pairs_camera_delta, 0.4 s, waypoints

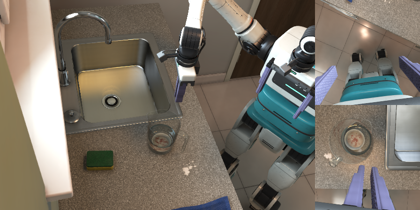R 74 -30 1275, -10 66 75, -9 -75 65, 14. L 385 -11 1158, -11 62 78, -73 -58 36, 128. Camera 2101, 11 -62 -78

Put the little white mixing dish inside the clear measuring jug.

done
